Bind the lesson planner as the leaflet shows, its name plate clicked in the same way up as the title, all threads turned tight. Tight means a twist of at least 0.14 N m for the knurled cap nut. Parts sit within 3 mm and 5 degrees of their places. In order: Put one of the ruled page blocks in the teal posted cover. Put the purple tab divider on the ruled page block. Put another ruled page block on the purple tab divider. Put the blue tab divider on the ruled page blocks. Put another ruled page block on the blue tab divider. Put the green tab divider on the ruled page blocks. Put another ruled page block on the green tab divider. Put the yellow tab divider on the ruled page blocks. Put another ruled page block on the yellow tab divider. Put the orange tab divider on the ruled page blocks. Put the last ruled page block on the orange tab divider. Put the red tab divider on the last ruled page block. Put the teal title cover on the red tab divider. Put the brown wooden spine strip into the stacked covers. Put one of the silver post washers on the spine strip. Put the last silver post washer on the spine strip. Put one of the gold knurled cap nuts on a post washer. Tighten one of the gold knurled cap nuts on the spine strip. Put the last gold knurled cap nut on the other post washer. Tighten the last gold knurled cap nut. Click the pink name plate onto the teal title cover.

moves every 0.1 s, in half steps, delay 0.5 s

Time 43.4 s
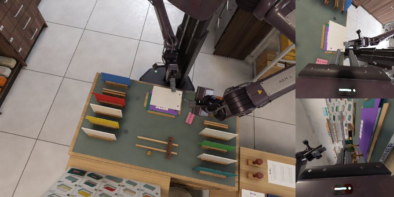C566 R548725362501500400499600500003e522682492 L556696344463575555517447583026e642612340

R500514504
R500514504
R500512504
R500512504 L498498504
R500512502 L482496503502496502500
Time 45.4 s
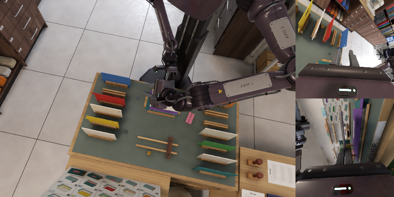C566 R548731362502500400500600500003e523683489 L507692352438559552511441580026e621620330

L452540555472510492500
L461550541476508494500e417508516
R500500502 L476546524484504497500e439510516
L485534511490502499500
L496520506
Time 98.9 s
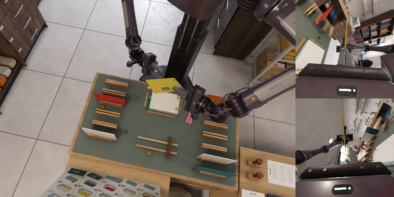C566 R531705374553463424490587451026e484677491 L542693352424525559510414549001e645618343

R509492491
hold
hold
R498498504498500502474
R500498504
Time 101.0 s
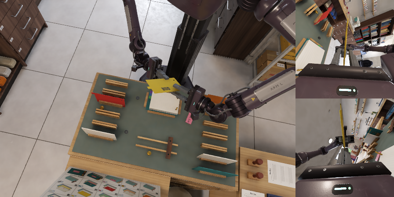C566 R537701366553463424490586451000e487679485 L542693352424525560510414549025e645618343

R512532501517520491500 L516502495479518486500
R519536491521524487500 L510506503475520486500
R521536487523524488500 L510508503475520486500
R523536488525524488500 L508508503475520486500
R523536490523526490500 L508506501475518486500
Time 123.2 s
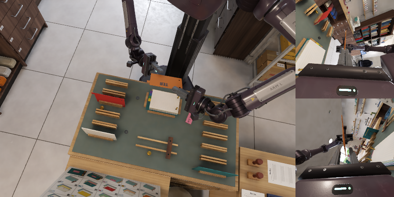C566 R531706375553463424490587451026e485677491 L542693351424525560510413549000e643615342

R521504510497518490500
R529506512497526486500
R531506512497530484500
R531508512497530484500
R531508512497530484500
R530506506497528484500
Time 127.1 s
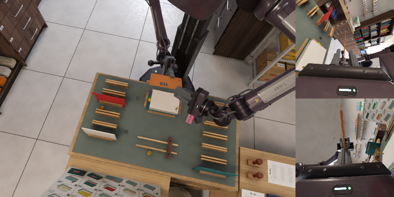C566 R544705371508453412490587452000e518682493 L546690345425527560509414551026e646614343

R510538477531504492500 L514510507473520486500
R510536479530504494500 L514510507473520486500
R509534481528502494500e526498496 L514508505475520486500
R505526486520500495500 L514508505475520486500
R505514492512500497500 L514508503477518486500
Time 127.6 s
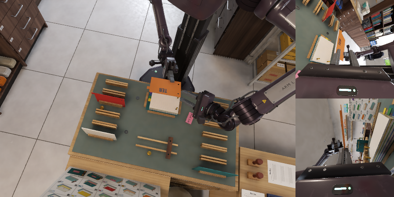C566 R545716368505474403494596474000e523681495 L551692343438547563510425566026e644611342

R500506498506502498500 L510506505483512491500
L506504504488508493500
hold
hold
hold
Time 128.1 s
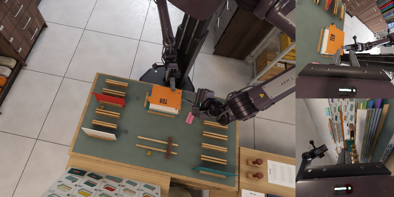C566 R548725362502498400500600498000e528681493 L555695343457569558515442580026e642610340

hold
hold
hold
L500500506
hold
L500498504
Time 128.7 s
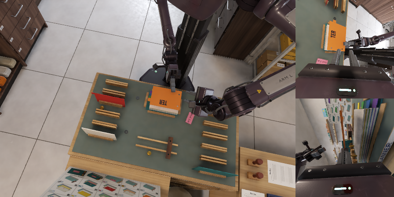C566 R548725362501500400500600500000e529681493 L556696344463575555517447583026e641609340

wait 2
R502504502
R502510502
R502514502
R500516502
R500512502
R500512504 L496498502
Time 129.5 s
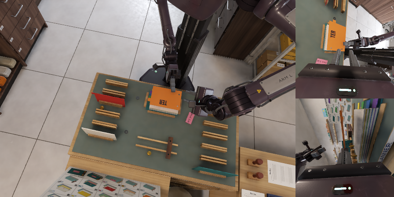C566 R548725362501500400500600500000e528681493 L556696344463575555517447583026e641609340

R500512504 L482496499502498502500
R500510502 L462494493504494506500e481494487
R500506502 L435490483507488509500e467496478
L411486476509486513500e456500471
L400486475513484515500e448506472
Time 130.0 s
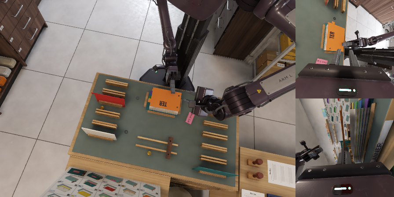C566 R548729362501499400500600499000e529681491 L556696344463575555517447583026e641609339

L398484473513482515500
L398484473509482515500
L398486471505484514500
L400492469499488512500
L400498465489492509500
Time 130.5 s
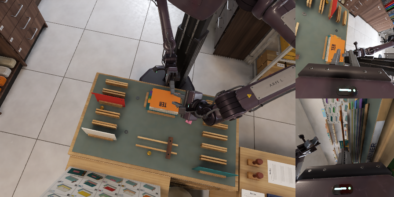C566 R548731362501499400500600499000e529681490 L537693338451566557513442580026e631609334

L404506461480496505500e423502485
L410512462472498500500
L420512462464502497500
L432514465462504495500
L442516468462504493500
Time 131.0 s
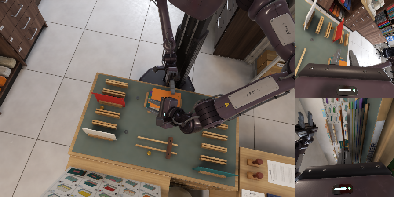C566 R548731362501500400500600500000e529681490 L512691330438558553511440579026e619613329

L448518470464506493500
L450514470464506493500
L448514470464506493500e427484511
L450518472463506491500
L450520472462506493500
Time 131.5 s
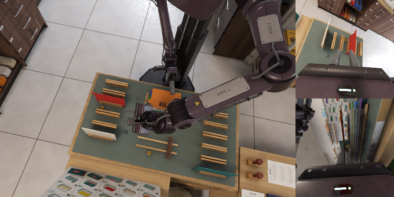C566 R548731362501500400500600500000e529681490 L488696319440573533512468594026e595612326

L454534477466504496500
L457546483468504496500
L470546492476502498500
L482536499486500501500
L496520502
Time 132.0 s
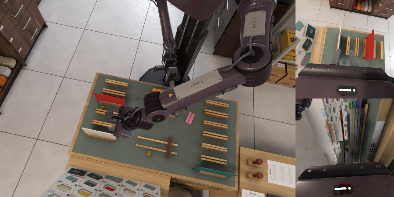C566 R548731362501499400500600499000e529681490 L474701310447584510518500598026e576609329

L502504504498500500500
hold
hold
hold
hold
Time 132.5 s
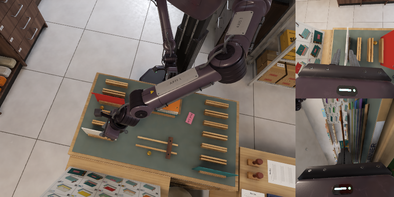C566 R548731362501500400500600500000e529681490 L467711307448585496520517597026e566615334

R500500502506498500500 L500510502504500500500
R500500502510500499500 L500522502510500499500
R500502504510500497500 L500534504516500497500
R500502502510500499500 L500540504518500495500
L502536504516500495500
R500498504502500500500 L502524504512500497500
L502512504
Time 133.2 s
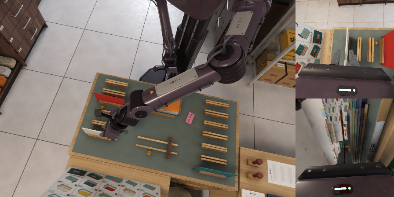C566 R548731362502503400500600503000e529681491 L467713307448585497520515597026e565617334

hold
hold
R500498504500500500510 L502496504500500500474
R500498504500500500508
hold
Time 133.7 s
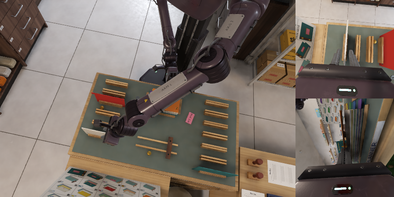C566 R548732362502509400501600509000e529681492 L467722307451587510520500598026e558625340

hold
hold
hold
L502496502
R495500514 L502480504
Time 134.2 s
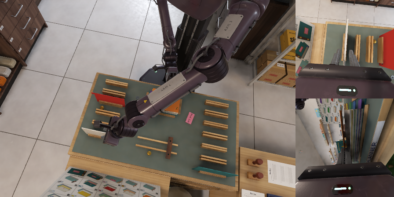C566 R548732362502509400501600509010e529680492 L467722307451587510520500598012e558625340

R488498529 L502458504
R481492541 L506430502
R479484547 L512410501e530438476
R483466543 L522400500e538430475
R488448533498498500519 L536402503504500500500e550434473
R488444523492494501500 L555416518512498503500e574446471
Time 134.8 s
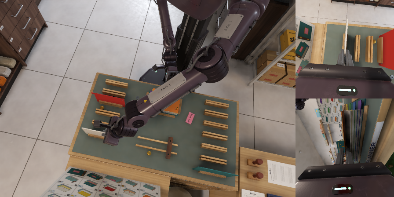C566 R547732364502509400501600509007e528680495 L467719307451587510520500598003e560622338

R487452515488490505500 L574440537522494506500
R485464509483486507500 L585464550530492508500
R486472503481484507500 L588480558533494508500
R486478501481484507500 L590486562535494509500
R486482501481484507500 L590488562535492509500e606518505
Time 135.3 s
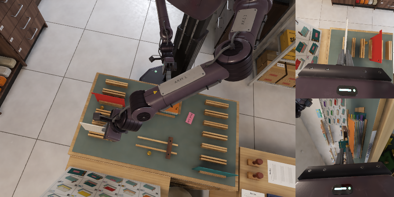C566 R542723374503508400501600508007e523676507 L473695307450586511519499598003e575604330

R488484501481484507500 L586494562537492509500e597518511
R488484503481482507500 L582498562537492509500e591522516
R488484503481482507500 L578504556537492509500
R486484501481484509500 L572510553537492509500
R486484501481484509500 L569512551537492509500
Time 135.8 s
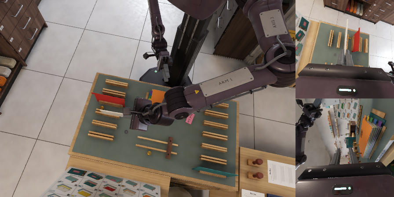C566 R539715375515495401495600494026e513676508 L494688320444578528514476596003e600605326

R486484503481484507500 L567514547535492509500
R488484503481484507500 L565514547535492511500
R488484503481484507500 L565512549535492511500
R486486503481484507500 L565512547535490509500
R488486503483484507500 L561512542533492508500
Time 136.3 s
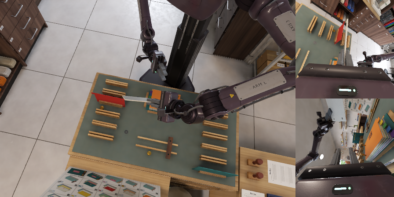C566 R535711375533478408490596474026e499678502 L518688336434558548509443581003e629612333

R490488503488488505500 L546510533526494506500
R494492504492492503500 L531506522518496503500
L515502513
R500498504498498500500 L504500506502500502500
hold
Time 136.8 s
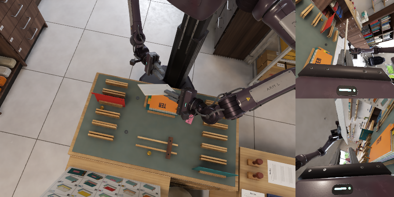C566 R531707375548466419490589456026e489678494 L536692348426534558509419558003e643616341

hold
hold
hold
hold
R502498504
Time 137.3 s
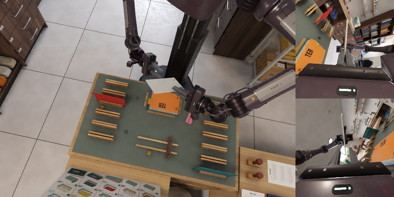C566 R530706375553463424490587451026e486678492 L541693352424525560510414549003e644617342

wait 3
R504494494
R513490483
R520484473
R524482468500500502500
R522484471
R516488479
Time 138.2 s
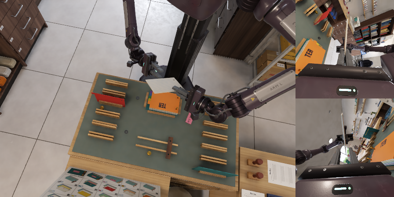C566 R531705375553463424490587451026e486678492 L541693352424525560510414549003e644617342

R509494493
L500498504
R500498504
R500498502500500500474
hold
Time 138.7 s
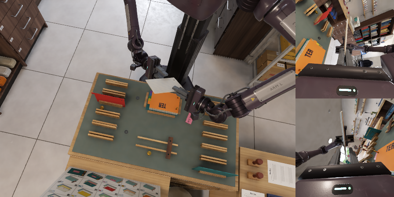C566 R536702367553463424490587451026e489680486 L541694351424525560510414549003e644617342

hold
R500500504
hold
hold
L500498502500500500523
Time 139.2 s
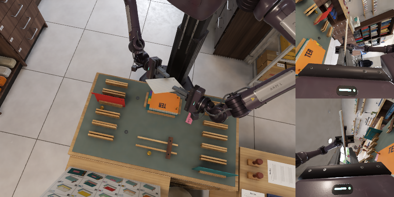C566 R537701366553463424490587451026e489680486 L541693352424525560510414549003e644617342

hold
hold
hold
hold
hold
L502498502
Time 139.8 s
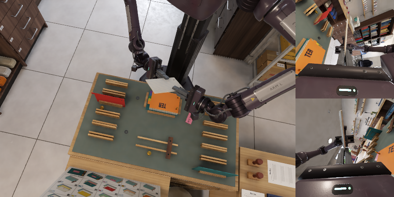C566 R537701366553463424490587451003e489680486 L541693352424525560510413549003e644617342

L510496495
R498500504 L523492486
R493506514500502498500 L538488477496502498500
R490514521504504498500 L546486471490506495500
R499524514510512495500 L533494480483512491500
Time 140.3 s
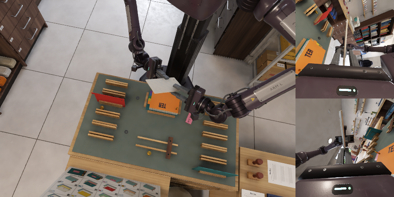C566 R537701366553463424490587451003e489680486 L542693351424525560510414549026e644617342

R510530501517520491500 L518502495477518486500
R519534491521524489500 L510506503475520486500
R521534487523526490500 L508508503475520486500
R521534489523526488500 L508508501475520486500e481488487
R523534490523524488500 L510506501475520486500
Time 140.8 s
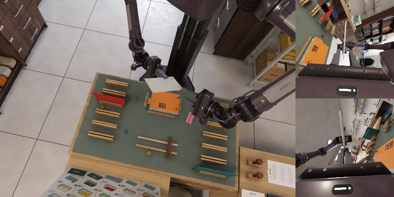C566 R536705369549466420489589455003e491680490 L551691345427532561509417555026e648614345

R523536490523524490500e576500507 L510506503475518486500
R521536491523524490500 L510508503475518486500
R521534491523524490500 L510506499475518486500
R521532491521522489500 L508504501477518486500
R516524495517518491500 L506504500483514491500
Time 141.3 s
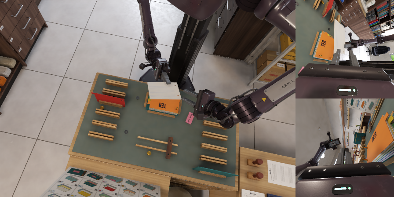C566 R542714365526480405492597477003e509682494 L553694344444555562511431571026e645612342

R510514499510512495500 L504502500488508493500
R504506500
hold
R500498502500500500500
hold
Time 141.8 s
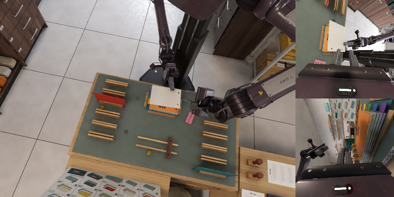C566 R547724362504498400499600498003e527681494 L556696344461573556516445582026e642610340

hold
R502504502
R502510502
R500512502
R500514504
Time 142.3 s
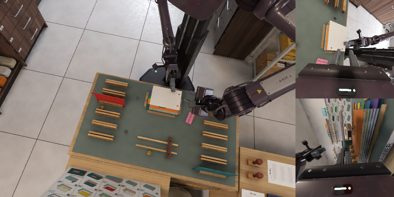C566 R548725362502500400500600500003e529680494 L556696344463575555516447583026e642610340

R500514504
R500512502 L498498504
R500510502 L484496505502498502500
R500510502 L464494505504494506500
L435490505507490511500
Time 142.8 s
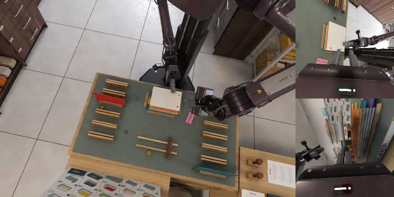C566 R548728362502500400500600500003e529681492 L556696344463575555516447583026e642610340

L414486504511486513500
L401484505513482515500
L397484505513480515500
L397486505511482515500
L397490505507486515500e449512478
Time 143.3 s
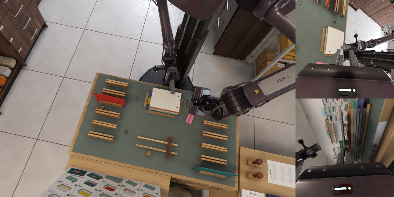C566 R548731362502500400500600500003e529681490 L548695344457571556515445582026e639611338

L399496507501490510500
L399500507494494506500
L401510511486500499500
L405516511480506495500
L415522512475510490500
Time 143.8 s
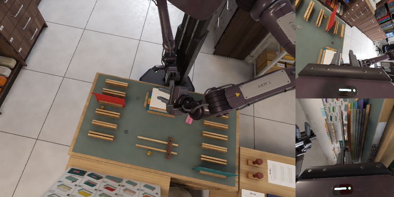C566 R548731362502500400500600500003e529681491 L521692345441558555511438577026e627614332

L425526513473512488500
L429530513471514488500e390486500
L433532511471514488500e393484510
L443542512472512492500e407494515
L455550511476508494500e426510519
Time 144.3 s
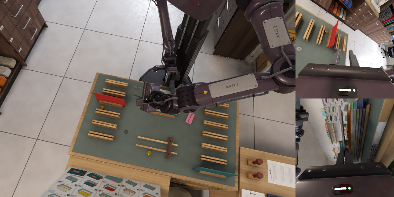C566 R548731362502500400500600500003e529681491 L495695347443566549512448585026e603617327

L470546506482504497500e447518516
L484534505488500499500e471512512
L496518504e488508505
hold
hold
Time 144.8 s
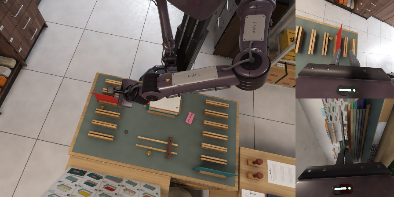C566 R548731362502500400500600500003e529681491 L478707350455582536519469593026e578615329

L500498502
hold
R500500502504500498500 L500504502496500502500
R500500502508500499500 L500510502492500501500
R500500504510500499500 L502520504484500503500
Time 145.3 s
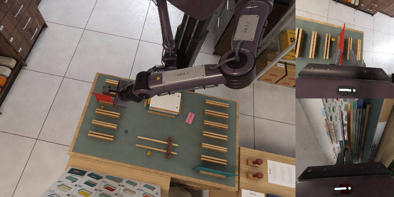C566 R548731362502500400500600500003e529681491 L476711350455584532519474595026e574617331

R500500504510500499500 L502528504478500504500
L502534502476500504500
L502532502476500504500
L502524500482500505500
L500514502488500503500
hold
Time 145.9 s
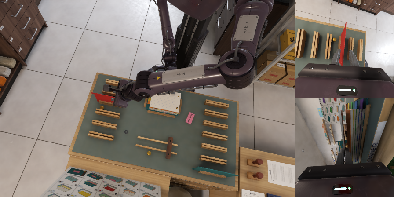C566 R548731362502506400501600506003e529681492 L475714350454585526519480596026e574618331

hold
hold
R500498504502500500510 L500498502500500500474
R500498504502500500507
hold
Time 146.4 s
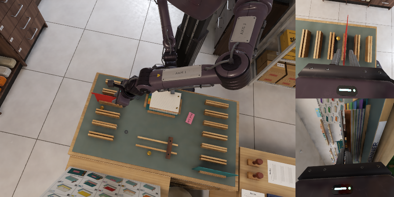C566 R548731362502508400501600508003e529680493 L476722350451587510520500598026e572621332

hold
hold
hold
hold
hold
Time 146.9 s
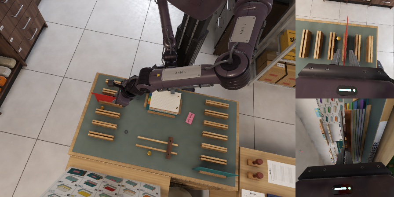C566 R548731362502509400501600509003e530680493 L476722350451587510520500598020e572621332

R497500508 L502488502
R491500519 L502472502
R484494535 L502448502e511470493
R481488545 L506424502e519452489
R481476545 L514406501e527444488
R485456537498500500500e492488522 L524400500e539446489
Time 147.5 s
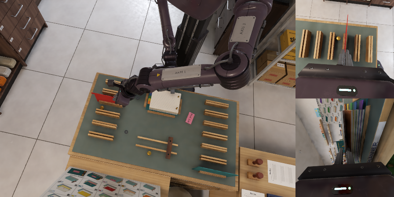C566 R548731362502509400501600509010e529680494 L476722350451587510520500598001e573620331

R488446529494498502516e485486541 L540408495506498502500e559456486
R488448521490492503500e471496536 L561428490516496505500e585474486
R487456513486488505500e461500519 L575450489526494506500e603494489
R486468505483484507500e456502503 L579470488534492506500e609508496
R486478501481484507500e454506493 L579484490537492509500e606518505
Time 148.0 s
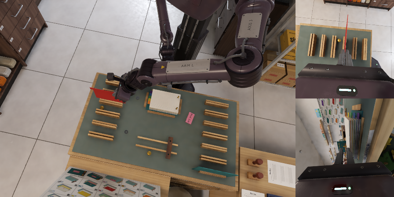C566 R543727372502509400501600509010e526676504 L478703350451587510520500598001e580608328

R486482501481484507500 L577490493537492509500e599518511
R488484501481484509500 L572494497535492509500
R488484501481484509500 L570498503535492509500
R488484503481482507500 L568502507535492509500
R488484503481482507500 L563506510533492508500
